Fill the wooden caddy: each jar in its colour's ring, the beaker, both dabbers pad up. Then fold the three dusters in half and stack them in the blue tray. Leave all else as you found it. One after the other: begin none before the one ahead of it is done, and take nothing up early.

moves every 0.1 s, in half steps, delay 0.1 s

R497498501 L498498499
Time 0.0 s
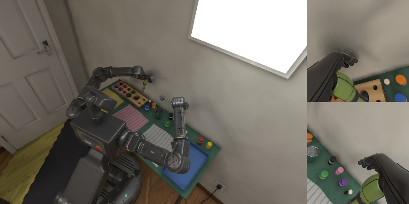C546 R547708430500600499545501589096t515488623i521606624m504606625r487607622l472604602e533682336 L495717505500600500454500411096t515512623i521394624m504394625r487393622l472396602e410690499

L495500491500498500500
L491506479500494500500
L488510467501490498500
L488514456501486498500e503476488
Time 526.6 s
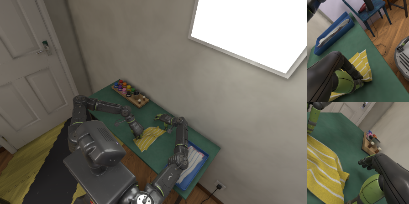C546 R523764447477595519428470563096t515493623i521606624m504606626r487607621l472604602e542719352 L480764416501600499424502565000t512461625i517449625m505449626r488453622l472451610e390704440

Rt497500500
hold
hold
hold
hold
hold
hold
hold
hold
hold
hold
Rt498499500
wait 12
Rt498499499
hold
hold
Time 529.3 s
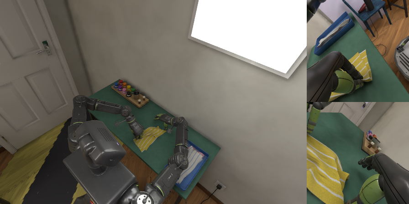C546 R523764447477595519428470562096t516493623i521606624m504606626r487607621l472604602e541719352 L480764416501600499424502565000t512461625i517449625m505449626r488453622l472451610e390704440

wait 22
Rt499499500
hold
hold
hold
hold
hold
hold
hold
hold
hold
hold
hold
hold
hold
hold
hold
hold
hold
hold
hold
Rt498499500
hold
hold
hold
hold
hold
hold
hold
hold
hold
hold
hold
hold
hold
hold
hold
Rt499499499
hold
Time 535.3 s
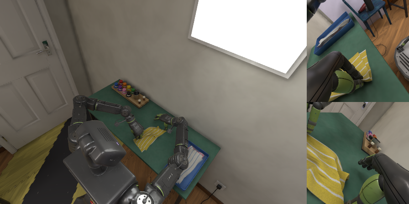C546 R523764447477595519428470562096t516493623i521606624m504606626r487607621l472604602e541719352 L480764416501600499424502565000t512461625i517449625m505449626r488453622l472451610e390704440

hold
hold
hold
hold
hold
hold
hold
hold
hold
hold
hold
hold
hold
Rt498499500
hold
hold
hold
hold
hold
hold
hold
hold
hold
hold
hold
hold
hold
Rt499499500
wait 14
R502496496
R502490496
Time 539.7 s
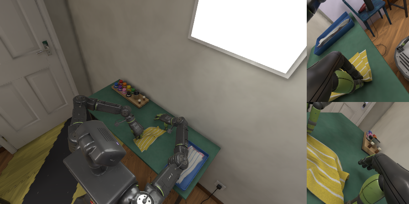C546 R523764447477595519428470562096t516493623i521606624m504606626r487607621l472604602e542719351 L480764416501600499424502565000t512461625i517449625m505449626r488453622l472451610e390704440

R501480498
R499472497t500496500
R500464496t500496500
R500462496501498498500t500497500
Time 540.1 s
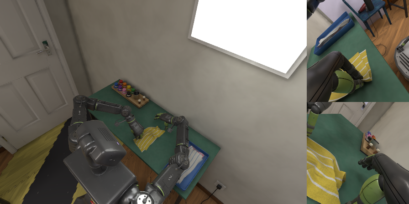C546 R523759447477595520428469562096t515489623i521606624m504606626r487607621l472604602e543717351 L480764416501600499424502565000t512461625i517449625m505449626r488453622l472451610e390704440

R497470497496496494500t500499500
R495480496493492491500
R496488494492490488500
R497492492490490487500
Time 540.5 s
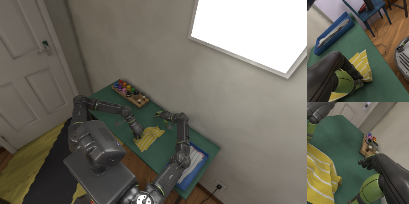C546 R523755447481597516424475560096t515488623i521606624m504606626r487607621l472604602e542712353 L480764416501600499424502565000t512461625i517449625m505449626r488453622l472451610e390704440

R494494493490490487500
R494494493490490487500e479466524
R496496494491492485500e481468518
R498494495492492488500
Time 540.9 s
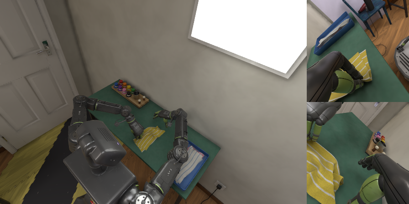C546 R522754445490599507418488556096t515488623i521606624m504606626r487607621l472604602e539706357 L480764416501600499424502565000t512461625i517449625m505449626r488453622l472451610e390704440

R496494494493492491500
R497494492493494491500e482480512
R499496493495496491500
R498496495498496495500
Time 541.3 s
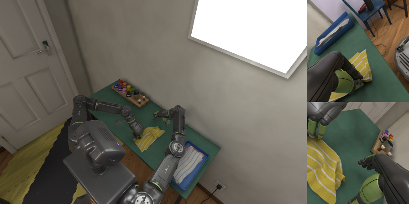C546 R522753445498600501414498552096t515488623i521606624m504606626r487607621l472604602e535702360 L480764416501600499424502565000t512461625i517449625m505449626r488453622l472451610e390704440

hold
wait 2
R500498496500500500500m500499500
Ri498500500m500482499r500492502l500499501
Ri496500500m501456487r500467497l502480507
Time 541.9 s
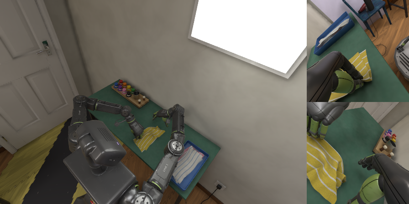C546 R522754444499600501414499551096t515488623i521606624m504602626r487605622l472604602e534702361 L480764416501600499424502565000t512461625i517449625m505449626r488453622l472451610e390704440

Ri495500500m502444463r501441474l506448498
Rm502460455r503446449l508438471
Rm502482468r499470454l504460454
Rm501496488r501493471l502487463
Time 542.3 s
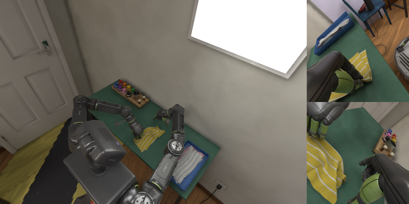C546 R522754444499600501414499551072t515488623i516604624m506545581r489541577l479539579e534702361 L480764416501600499424502565000t512461625i517449625m505449626r488453622l472451610e390704440

Rm500498493l500500482
Rr501500495
R500498496500498500500t500511501i499488501m500500496l500500497
R498500495
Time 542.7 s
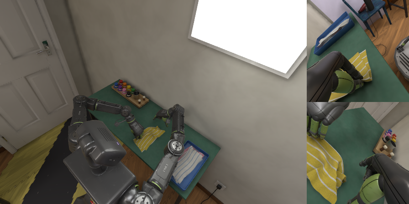C546 R522754444499600501414499550071t515488623i516604624m506543575r490540566l478539561e534702361 L480764416501600499424502565000t512461625i517449625m505449626r488453622l472451610e390704440

R496502494500496500500t500511501
R497506492500494500500t500511501i500492501m500500499r500500499l501501499
R496506490500492500500t500504500i500498500m500499500r500500501l501500500
R494506489501490498500t501512500i501488500m500500499r500500499l500500499
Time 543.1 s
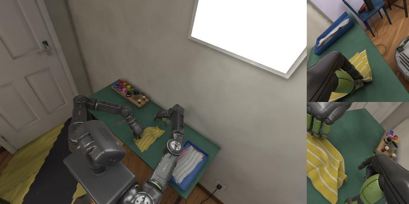C546 R521755444499600501412499547048t515504625i515589626m506544574r490540565l479539560e533703362 L480764416501600499424502565000t512461625i517449625m505449626r488453622l472451610e390704440

R494506489501490498500t500498499i500503499m500500501r500500501l500499500
R494506489498492499500i500504500l500501500
R496506490498492499500l501500500
R495506491500490500500i500502500
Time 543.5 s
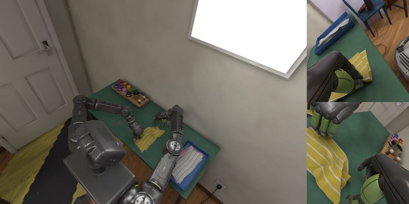C546 R520757442500600500408500540049t515504624i515591626m506543575r490540566l479539560e531703362 L480764416501600499424502565000t512461625i517449625m505449626r488453622l472451610e390704440

R496506490500490500500
R494506489500492500500
R496506490500494500500
R498506490500494500500
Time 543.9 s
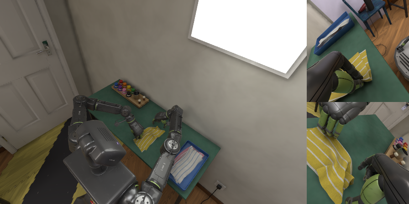C546 R519759441500600500406500535050t515503624i515591626m506543575r490540566l479539559e529704363 L480764416501600499424502565000t512461625i517449625m505449626r488453622l472451610e390704440

R497504492500494500500
R497502492
R496500494501498498500
hold
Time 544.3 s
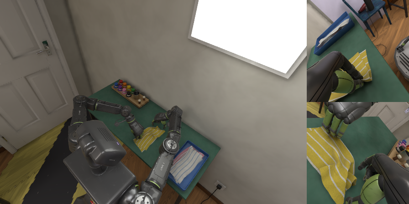C546 R519760440500600500405500532050t515503624i515591626m506543575r490540566l479539559e529705363 L480764416501600499424502565000t512461625i517449625m505449626r488453622l472451610e390704440

hold
hold
R500500494500498500500t500504501i500496500
R501502492
R499504491499496502500t500502500i500501500
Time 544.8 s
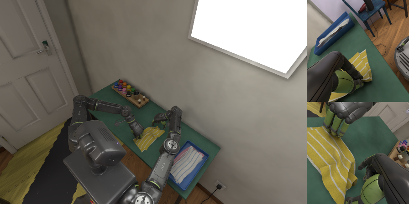C546 R519761440501600500405501530047t515505624i515589626m506543575r490540566l479539559e529705363 L480764416501600499424502565000t512461625i517449625m505449626r488453622l472451610e390704440

R501506492501496503500t500511499i500492500m500500498r500500499l500500499
R499508491502496501500t500501500i500498500m500500499l499500500
R502510490t501512499i501485499m500500498r500500498l500500499
R500510494500498500500t500495500i500503500m500500501r500500501l500500501
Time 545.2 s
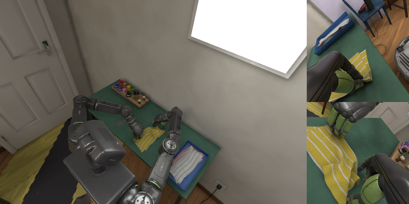C546 R519763439500600500404500528038t515511624i515584626m506543573r490540566l479539559e528706363 L480764416501600499424502565000t512461625i517449625m505449626r488453622l472451610e390704440

R500510496r500500501
R497508497
R500506496t500497500
hold
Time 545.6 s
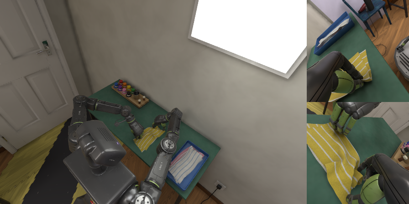C546 R519765439500600500404500527043t515507624i515586626m506543574r490540566l479539560e524706365 L480764416501600499424502565000t512461625i517449625m505449626r488453622l472451610e390704440

hold
hold
R498498495
R498502495
R500508494
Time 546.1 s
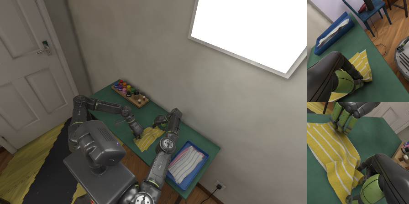C546 R519766439500600500404500527044t515507624i515586626m506543574r490540566l479539560e523706365 L480764416501600499424502565000t512461625i517449625m505449626r488453622l472451610e390704440

R500510494
R500510494
R499508493
R499510491
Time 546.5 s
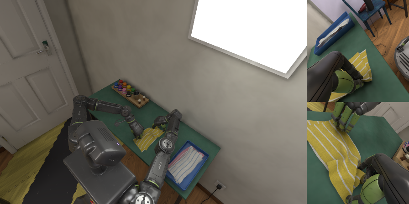C546 R519768439500600500404500527044t515507624i515586626m506543574r490540566l479539560e522707366 L480764416501600499424502565000t512461625i517449625m505449626r488453622l472451610e390704440

R501508492
R500506494
Rt501501500
R500504494
Ri501500499
hold
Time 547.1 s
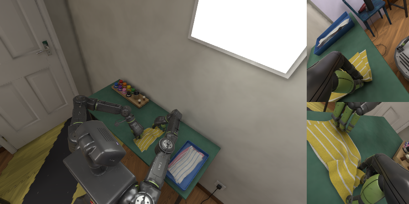C546 R519768438500600500404500527044t515507624i515587625m506543574r490540566l479539560e523707365 L480764416501600499424502565000t512461625i517449625m505449626r488453622l472451610e390704440

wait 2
Rt501501501i500500501
R500504494500500500500
R500504494499500497500
R500506494
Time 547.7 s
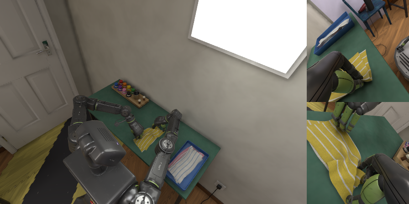C546 R519768438501600500404501527043t515507625i515586625m506543574r490540566l479539560e523707365 L480764416501600499424502565000t512461625i517449625m505449626r488453622l472451610e390704440

R500506494499500497500t501500500i500498500
Rt501507500i501491500m500500498r500500498l500500498
R500506496498500495500t501514499i501483499m500500497r500500497l501500497
Rt501518498i502480498m500500497
